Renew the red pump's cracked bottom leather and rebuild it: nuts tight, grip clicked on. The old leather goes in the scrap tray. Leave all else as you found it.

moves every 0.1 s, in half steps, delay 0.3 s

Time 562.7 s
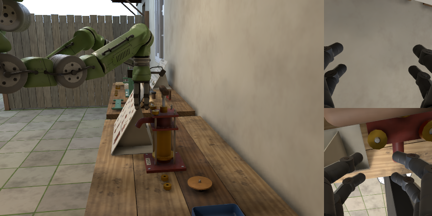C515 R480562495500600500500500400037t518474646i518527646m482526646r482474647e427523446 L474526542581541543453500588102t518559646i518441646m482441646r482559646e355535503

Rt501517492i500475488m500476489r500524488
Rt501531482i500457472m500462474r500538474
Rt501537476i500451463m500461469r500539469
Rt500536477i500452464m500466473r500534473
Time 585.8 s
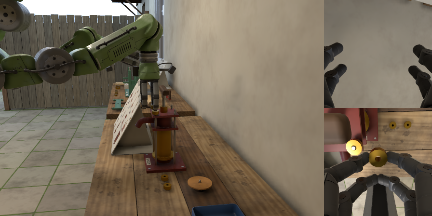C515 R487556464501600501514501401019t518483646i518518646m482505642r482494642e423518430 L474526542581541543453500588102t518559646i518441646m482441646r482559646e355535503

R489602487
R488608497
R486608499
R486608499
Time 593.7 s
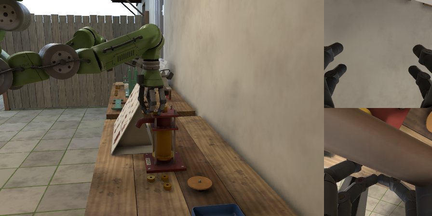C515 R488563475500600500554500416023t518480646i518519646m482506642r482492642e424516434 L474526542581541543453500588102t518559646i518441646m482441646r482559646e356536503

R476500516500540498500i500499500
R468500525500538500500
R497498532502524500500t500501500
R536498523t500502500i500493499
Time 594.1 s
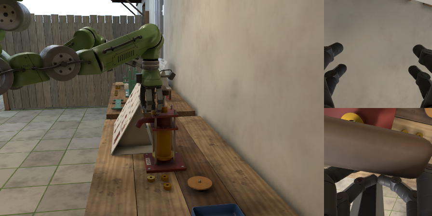C515 R487563476500600500532500405024t518480646i518520646m482506641r482492642e425517434 L474526542581541543453500588102t518559646i518441646m482441646r482559646e355536503

R541498488500500500500i500488498
R518500453t500501500i500483496
R477500444i500487496
R445498463t500499500i500499500m500506502r500495502
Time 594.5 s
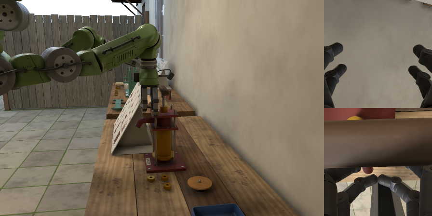C515 R487563480500600500513500401033t518482645i518531648m482506641r482492642e426518437 L473526542581540543453500588102t518559646i518441646m482441646r482559646e356536503

R445502505t499508498i500504501
R474500542t499513497
R521498552t500506498i500503501m500504501r500497501
R555500535t500499500i500502501m500506502r500495502
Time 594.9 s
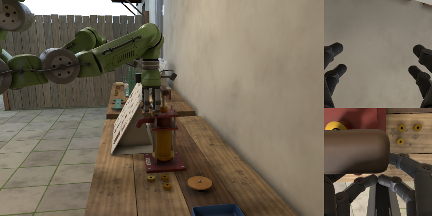C515 R484563473500600500514500401025t518474647i518515645m482509642r482490642e420520432 L474527543581541543453500588102t518559646i518441646m482441646r482559646e355536503

R553500489i500498500m500506503r500495502
R524504452t500497501i500488498m500504502
R477500444r500498501
R443494463i500498500m500502501r500498501
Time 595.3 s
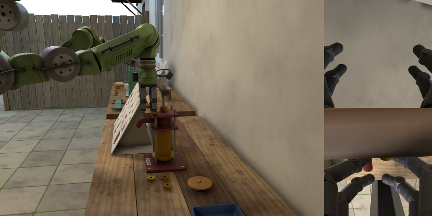C515 R488563480500600499513499401032t518482645i518530648m482515644r482485645e428517437 L473526542581540543453500588102t518559646i518441646m482441646r482559646e356536503

R443498509
R472498544t499512498i500501500
R521500554t500505499r500499500
R555502535t500501500m500501500r500498500
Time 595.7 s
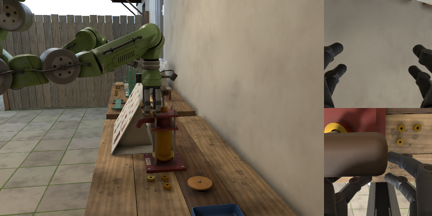C515 R486563473500600501514501401034t519470648i518520646m482518646r482482646e422519432 L475527543580541543453500588102t518559646i518441646m482441646r482559646e355536503

R553502487t500499500
R525504450i500487498m500501500
R477500444
R443494465t500499500i500498499m500501500
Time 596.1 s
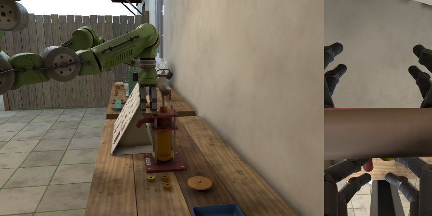C515 R487562480500600499513499401035t518481646i518532648m482519646r482481646e426517438 L473526542581540543453500588102t518559646i518441646m482441646r482559646e356536503

R443498509i500501500
R472498544t500511498
R521498552
R555502533t500501500
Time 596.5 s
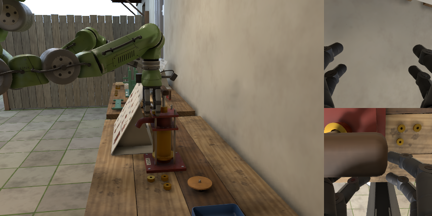C515 R486563473500600501514501401034t519470648i518520646m482520646r482479646e422519432 L475527543580541543453500588102t518559646i518441646m482441646r482559646e355536503

R553500487
R522504452t500499500i500488498
R477500444i500492498
R443494463i500497499
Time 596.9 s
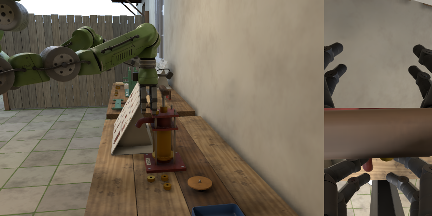C515 R487562480500600499513499401035t519480646i518531648m482521646r482479646e426517438 L473526542581540543453500588102t518559646i518441646m482441646r482559646e356536503

R443496509i500500501
R474498546t499512498i500501501
R521500554t499506499
R555502533t500501500
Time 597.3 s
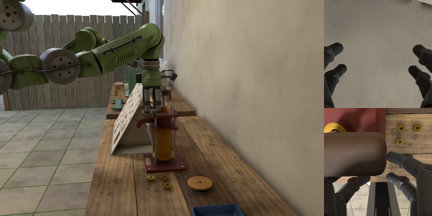C515 R486563473500600501514501401034t520469648i518520646m482521646r482479646e422519432 L475527543580541543453500588102t518559646i518441646m482441646r482559646e355536503

R551500487t500499500
R525504450i500487497
R477500444t500499500i500491498
R444494459i500498499
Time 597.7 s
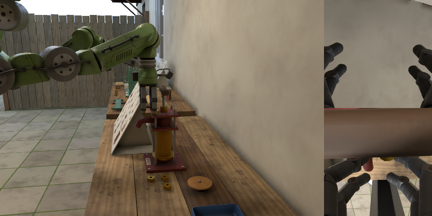C515 R487562480500600499513499401035t518481646i518532649m482521646r482479646e426517438 L473526542581540543453500588102t518559646i518441646m482441646r482559646e356536503

R446498475i500501500
R474498481t499512497
Rt499510497
R504502498t500503499
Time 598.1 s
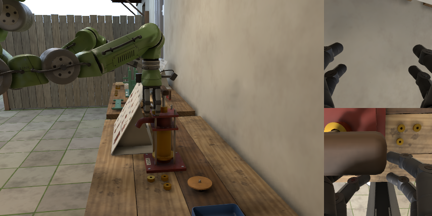C515 R486563473500600501514501401034t519469648i518519646m482521646r482479646e422519432 L475527543580541543453500588102t518559646i518441646m482441646r482559646e355536503

R503504508t500499501
R499500536
R496498562t500498501
R521496558t501497501
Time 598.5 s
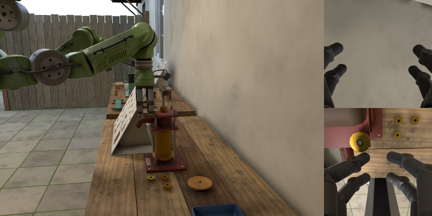C515 R483563470500600500514500401023t518481645i518521646m482521646r482479646e420519431 L473526542581541543453500588102t518559646i518441646m482441646r482559646e356536503

R547498532t500499500
R545498486i500493499
R521502450i500486498
R477500442i500490498
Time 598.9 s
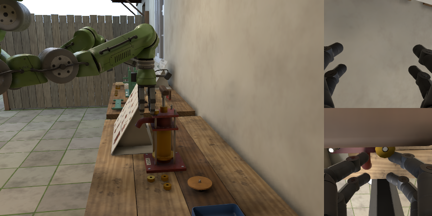C515 R484563480499600499514499401032t518479647i518528647m482521646r482479646e424518436 L473526542581541543453500588102t518559646i518441646m482441646r482559646e356536503

R445496463i500497500
R447498509i500501500
R476498546t499512498
R521500554
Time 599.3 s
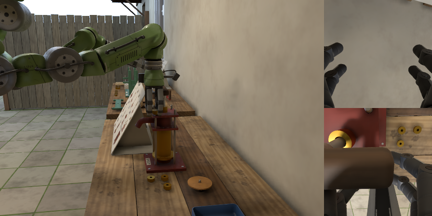C515 R488563473500600501514501401034t519469648i518519646m482521646r482479646e422519432 L475527543580541543453500588102t518559646i518441646m482441646r482559646e355536503

R553502533t500501500
R551500487
R523504450i500487498
R477500444t500499500i500491499
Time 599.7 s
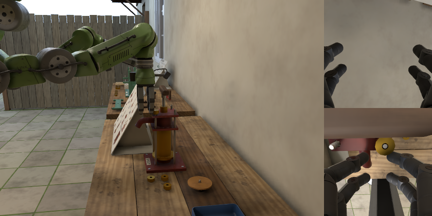C515 R483563480500600500514500401029t518481646i518525647m482521646r482479646e424518436 L473526542581540543453500588102t518559646i518441646m482441646r482559646e355536503

R443496463i500498500
R443498509
R474498544t499512497
R521500554t500505498
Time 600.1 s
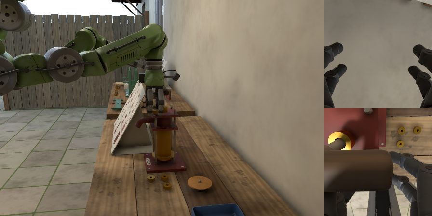C515 R490563474500600500514500401031t519473648i518520646m482521646r482479646e425518433 L475527543580541543453500588102t518559646i518441646m482441646r482559646e356536503

R555502533t500501500
R553500487t500499501
R524504452i500488498
R477502444t500499500i500492498
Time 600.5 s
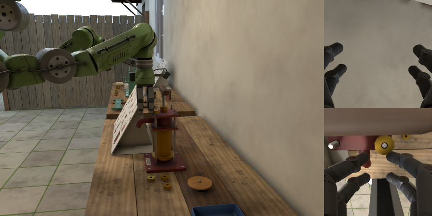C515 R483563479500600500514500401027t518481646i518524647m482521646r482479646e424519436 L472526542581540543453500588102t518559646i518441646m482441646r482559646e355536503

R443496463i500498499
R443498509
R474496546t499512497
R521498554t500505499
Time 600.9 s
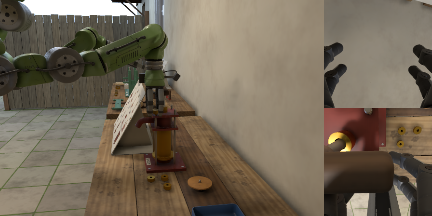C515 R490563474500600500514500401031t519473648i518521646m482521646r482479646e425518433 L475527543580541543453500588102t518559646i518441646m482441646r482559646e356536503

R555502533t500501500
R551502487i500497500
R522504452i500488498
R475500443t500499500i500492499
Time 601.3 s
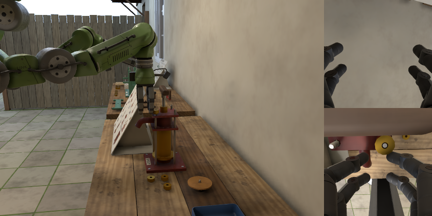C515 R485562480500600499513499401033t518480646i518530647m482521646r482479646e427517438 L473526542581540543453500588102t518559646i518441646m482441646r482559646e356536503

R441494462i500498500
R443498507
R476498544t500511498
R525500555t500504499i500501500
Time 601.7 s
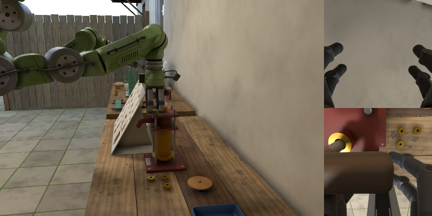C515 R490563474500600500514500401031t519474648i518521646m482521646r482479646e425518433 L475527543580541543453500588102t518559646i518441646m482441646r482559646e356536503

R557502535t500501500
R551500489t500499500
R522504454i500488498
R489500465
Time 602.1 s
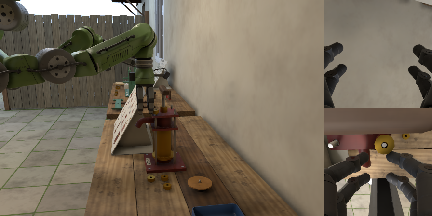C515 R485562480500600499514499401033t518480646i518529648m482521646r482479646e427517438 L473526542581540543453500588102t518559646i518441646m482441646r482559646e356536503

R470494497i500498500
R473494510
Rt500502500i500501500
hold
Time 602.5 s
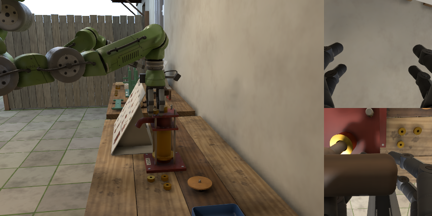C515 R490563475499600500514500401026t518479646i518521646m482521646r482479646e426518435 L475527543580541543453500588102t518559646i518441646m482441646r482559646e356536503

hold
hold
hold
Rt500505500i500495500m500496500r500504500
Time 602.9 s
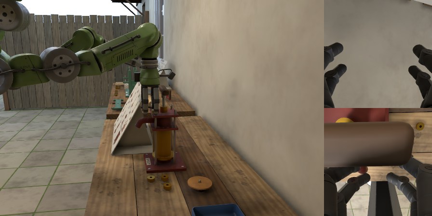C515 R487563477500600500514500401025t518479646i518521646m482521646r482479646e425518435 L473526542581541543453500588102t518559646i518441646m482441646r482559646e355536503

hold
Rt500499500m500496500
R498500500t500499499i500501499m500496500r500504500
Ri500501499m500496500r500504500
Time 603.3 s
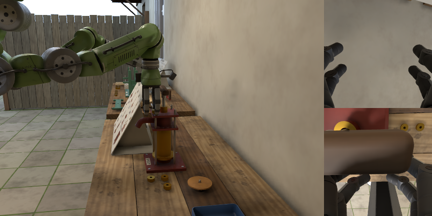C515 R487563477500600500514500401024t519480647i518520646m482520646r482480646e425518435 L474526542581541543453500588102t518559646i518441646m482441646r482559646e355536503

Ri500501500
Rt500508497i500487496m500490496r500509496
Rt500517494i500475490m500480490r500520490
Rt500523490i500467484m500473484r500527485
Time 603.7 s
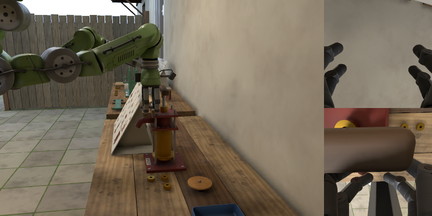C515 R487563477500600500514500401024t519480646i518520646m482515646r482485646e425518435 L474526542581541543453500588102t518559646i518441646m482441646r482559646e356536503

Ri500469484m500480488r500520488
Rt500522490i500468484m500480489r500520489
hold
hold
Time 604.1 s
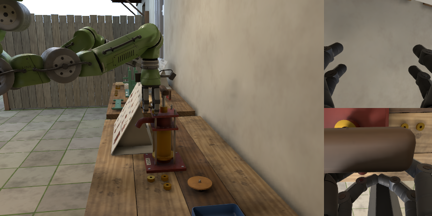C515 R487563477500600500514500401019t519482646i518517646m482505642r482495642e425518435 L474526542581541543453500588102t518559646i518441646m482441646r482559646e355536503

R498494498
R498492498500496500500
R498494498500488500500
R498496496500478500500
R499498494500470500500
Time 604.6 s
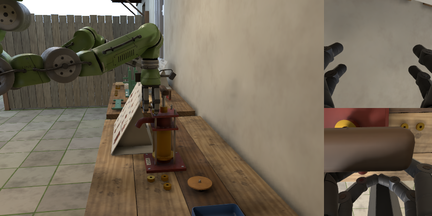C515 R487562477500600500514500401019t519482646i518517646m482505642r482495642e425518435 L474526542581541543453500588102t518559646i518441646m482441646r482559646e355536503

R501498492500464500500
R501496492500462500500
R501494494502462500500
R501494494502462500500
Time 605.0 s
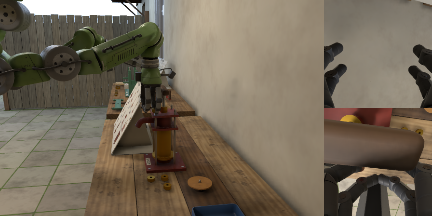C515 R487562476500600500531500405019t519482646i518517646m482505642r482495642e425517435 L474526542581541543453500588102t518559646i518441646m482441646r482559646e355536503

R501494494500470498500
R500494496500484498500
R498496498500496500500
hold
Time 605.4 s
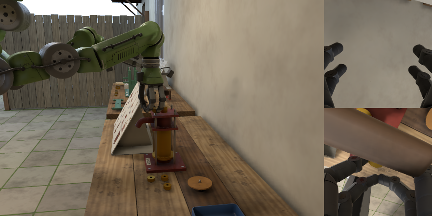C515 R488561475500600500556501417019t519482646i518517646m482505642r482495642e425515434 L474526542581541543453500588102t518559646i518441646m482441646r482559646e355536503

hold
R496492500500510500500
R496484502500520500500
R496478500500528500500
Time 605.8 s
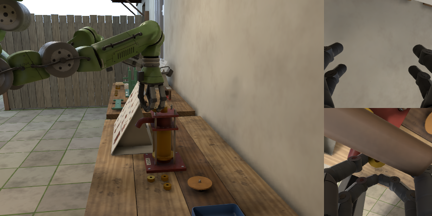C515 R488561475500600500559500419019t519482646i518517646m482505642r482495642e425514434 L474526542581541543453500588102t518559646i518441646m482441646r482559646e355536503

R494476495500534500500
R493482485500538500500
R494492473500538500500
R496498453500536500500
